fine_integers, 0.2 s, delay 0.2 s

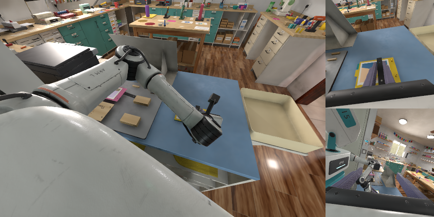R 425 -227 450, 2 100 -7, 99 0 16, 128. L 510 86 58, 76 23 -61, 29 -96 0, 21. Base. Head 34 50. Camera 134 43 471, 54 36 -76, 55 -83 0
42493,-22735,45047,-11908,-13720,-12977,12800,50951,8568,5832,-26752,-3959,-13245,2102,0,0,0,5873,8679

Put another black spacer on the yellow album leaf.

42522,-22747,45022,-11909,-13718,-12976,12800,52984,5716,5145,-26763,-3941,-13242,1518,-22,-2,-1,5865,8667
